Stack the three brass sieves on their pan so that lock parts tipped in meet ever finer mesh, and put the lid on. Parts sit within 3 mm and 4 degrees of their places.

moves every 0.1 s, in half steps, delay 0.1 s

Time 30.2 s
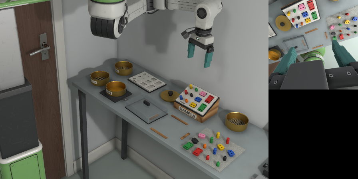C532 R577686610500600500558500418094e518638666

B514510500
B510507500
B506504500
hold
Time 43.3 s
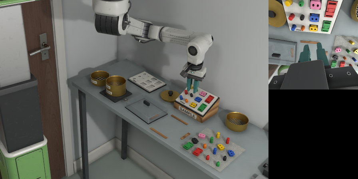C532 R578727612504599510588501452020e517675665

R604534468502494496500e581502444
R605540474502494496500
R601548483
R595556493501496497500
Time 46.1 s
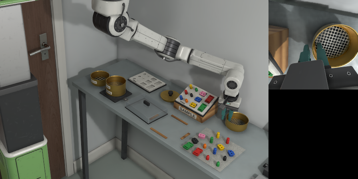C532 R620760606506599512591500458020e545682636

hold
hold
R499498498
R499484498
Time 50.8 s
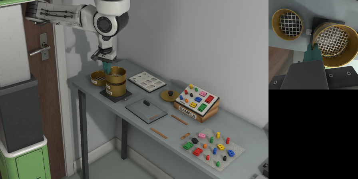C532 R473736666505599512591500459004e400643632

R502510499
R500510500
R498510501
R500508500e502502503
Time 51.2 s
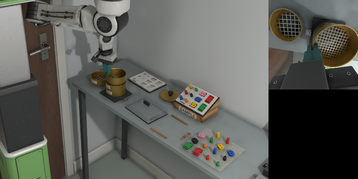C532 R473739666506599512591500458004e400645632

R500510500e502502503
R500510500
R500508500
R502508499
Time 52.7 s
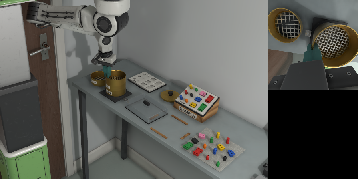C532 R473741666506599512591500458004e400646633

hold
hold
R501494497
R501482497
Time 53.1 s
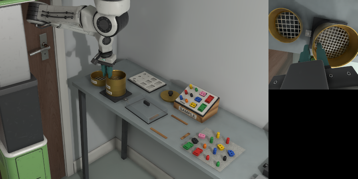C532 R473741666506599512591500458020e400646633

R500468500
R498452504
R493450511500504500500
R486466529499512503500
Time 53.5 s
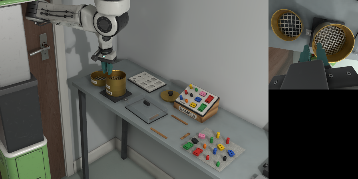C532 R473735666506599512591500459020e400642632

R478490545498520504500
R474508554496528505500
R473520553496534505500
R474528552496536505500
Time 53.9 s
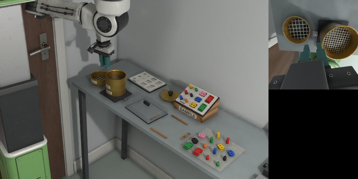C532 R469732674505599510585501447020e401636635

R475530549496534505500
R475532549496534505500
R475534549496536505500
R473538550494536506500e522518531
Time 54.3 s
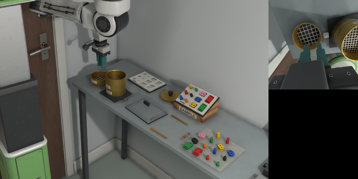C532 R464737684504600506571501429020e404637640

R472540551496534505500e525522532
R473538550498528504500
R478534543498520504500
R486524529499512503500
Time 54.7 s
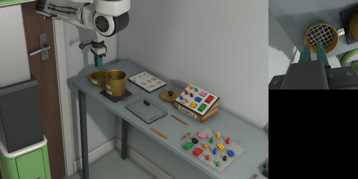C532 R458746696501600501549500413020e408642646

R491516517498506501500
R495506507500502500500
hold
hold
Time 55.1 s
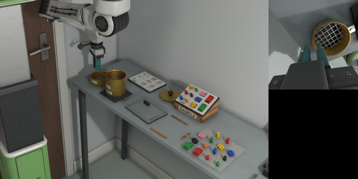C532 R456750700500600500543500410020e411646648

hold
R501510497
R500522496
R499536498
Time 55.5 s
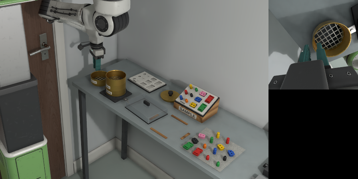C532 R456752700500600500544500410020e411646648

R500540500
R502534499
R500522500
R497512499
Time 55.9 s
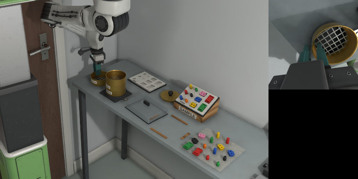C532 R456759700500600500544500410020e412652648

hold
hold
R500498500
hold
hold
R500500500500500500480
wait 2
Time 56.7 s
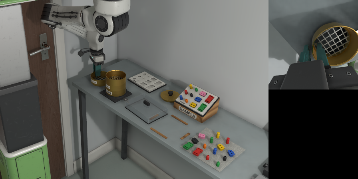C532 R455760700500600500544500410020e412653648

hold
hold
hold
R502496499
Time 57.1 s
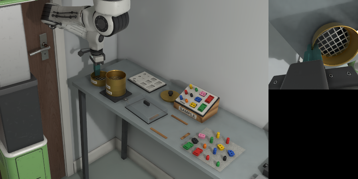C532 R455760700500600500544500410004e412653648

R502484499e498482504
R500466500
R500438500
R502410496
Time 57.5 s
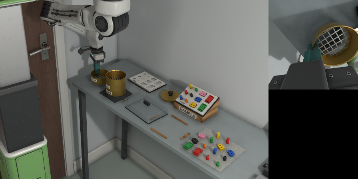C532 R456757700500600500543500410003e412650649

R505394493e480424489
R509392488e485422490
R519394480
R526402469
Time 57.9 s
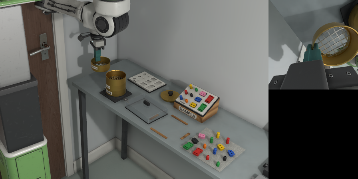C532 R457734698500600500544500410003e408636646

R539430452e498446492
R550462439e501464497
R560494428e507488508
R564516424e513504518
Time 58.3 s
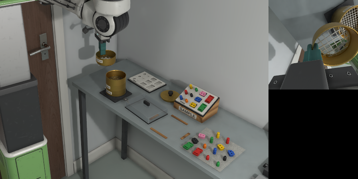C532 R466721687500600501544501410003e407624644

R560526431
R546526444
R531518461
R518508476
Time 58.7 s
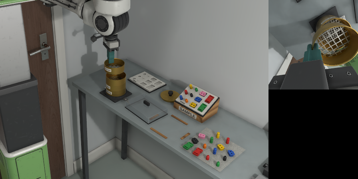C532 R477726674500600500544500410003e409626648

R509502488
R504500495
hold
hold
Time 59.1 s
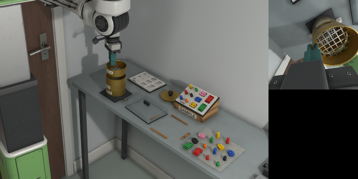C532 R479727671500600500544500410003e410628649

hold
R500500500
R500504500
R499508498
R499510498
R499508498
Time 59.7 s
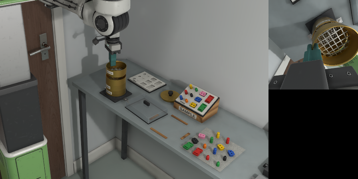C532 R479728671500600500544500410003e410629649

R500508500
R500508500
R500508500
R500508500
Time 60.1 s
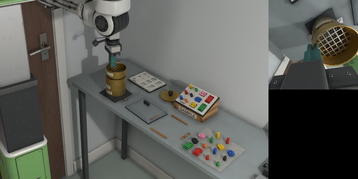C532 R479730671500600500544500410003e410631650

R500508500
R500508500
R501508497
R501508497
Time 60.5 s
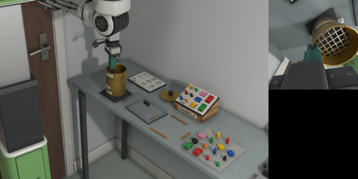C532 R479732671500600500544500410003e411632650

R500508500
R500498500
hold
hold
hold
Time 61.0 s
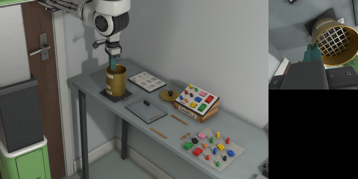C532 R479733671500600500544500410003e411633650

hold
hold
R500500500500500500539
hold
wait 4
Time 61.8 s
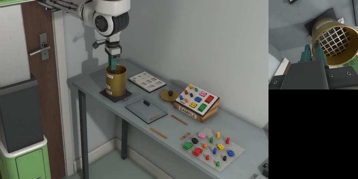C532 R479733671500600500544500410019e411633650

hold
hold
R498498501
R498486501
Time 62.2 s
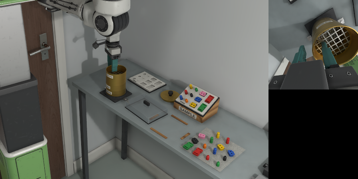C532 R479733671500600500544500410042e411633650

R500472500
R503458498
R510448497
R533456493
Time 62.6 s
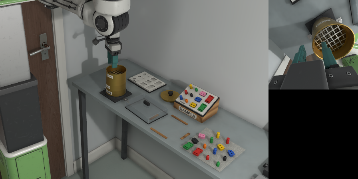C532 R479727671500600500544500410042e410629649

R562474487
R588494484e563512565
R600506481
R606516480e579550570
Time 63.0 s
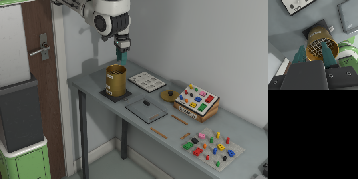C532 R493722669500600500544500410042e417627657

R604522479e579578556
R604526480e578600543
R602530481e584592537
R602534481
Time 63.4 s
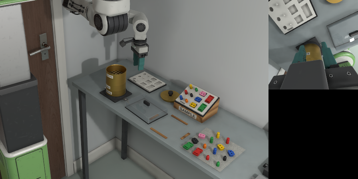C532 R515727664500600500544500410042e434642669

R600536482
R597540481
R596544482
R593550481
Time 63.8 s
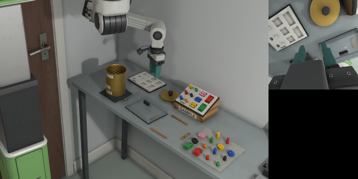C532 R536736660500600500544500410042e455655676

R587554482
R571554487e577536497
R552550491e559528494
R531538494
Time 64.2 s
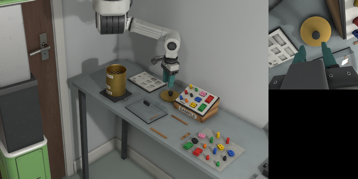C532 R553747657500600500544500410042e475665677

R516526495
R506514499
hold
hold
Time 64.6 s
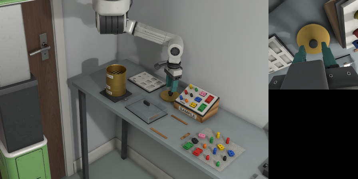C532 R556752656500600500544500410042e480668675

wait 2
R500508500
R500520500
R499532498
R499536498
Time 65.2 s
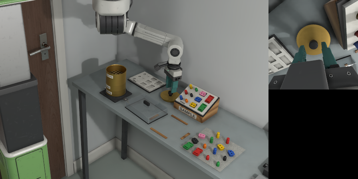C532 R557754657500600500543500410042e480669675

R500530500
R500522500
hold
hold
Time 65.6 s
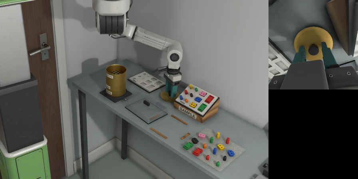C532 R556760656500600500543500410042e481673673

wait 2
R500500500500500500460
R500500500500500500460
R500500500500500500460
hold
